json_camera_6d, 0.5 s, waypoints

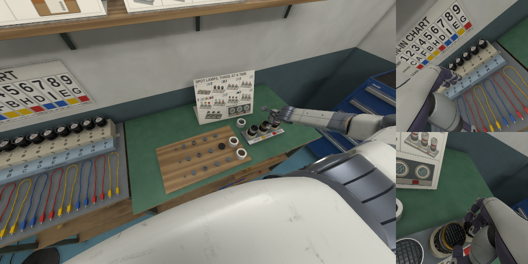R 436 -59 826, -3 53 85, 44 -75 49, 30, tips 16 16 107, 16 78 108, 6 44 74, -10 41 65, -21 40 59. L -571 125 333, 0 57 82, 37 76 -53, 96, tips 15 12 123, 21 -106 124, 4 -106 125, -13 -107 122, -28 -104 102. Base. Head -22 55. Camera 745, 0 -57 -82
{"right": {"position": [0.436, -0.059, 0.826], "rotation": [-0.897, -0.390, 0.208, 0.441, -0.751, 0.491], "gripper": 0.030, "thumb": [0.016, 0.016, 0.107], "index": [0.016, 0.078, 0.108], "middle": [0.006, 0.044, 0.074], "ring": [-0.010, 0.041, 0.065], "little": [-0.021, 0.040, 0.059]}, "left": {"position": [-0.571, 0.125, 0.333], "rotation": [0.928, -0.306, 0.214, 0.373, 0.760, -0.532], "gripper": 0.096, "thumb": [0.015, 0.012, 0.123], "index": [0.021, -0.106, 0.124], "middle": [0.004, -0.106, 0.125], "ring": [-0.013, -0.107, 0.122], "little": [-0.028, -0.104, 0.102]}, "base": [0.000, 0.000, 0.000], "head": [-0.383, 0.960]}

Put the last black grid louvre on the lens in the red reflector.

{"right": {"position": [0.273, 0.003, 0.795], "rotation": [-0.991, 0.072, -0.113, -0.123, -0.819, 0.561], "gripper": 0.030, "thumb": [0.015, 0.016, 0.108], "index": [0.015, 0.078, 0.108], "middle": [0.007, 0.044, 0.074], "ring": [-0.010, 0.040, 0.066], "little": [-0.021, 0.040, 0.059]}, "left": {"position": [-0.571, 0.125, 0.333], "rotation": [0.928, -0.306, 0.214, 0.373, 0.760, -0.533], "gripper": 0.096, "thumb": [0.015, 0.012, 0.123], "index": [0.021, -0.106, 0.124], "middle": [0.004, -0.106, 0.125], "ring": [-0.013, -0.107, 0.122], "little": [-0.028, -0.104, 0.102]}, "base": [0.000, 0.000, 0.000], "head": [-0.382, 0.959]}
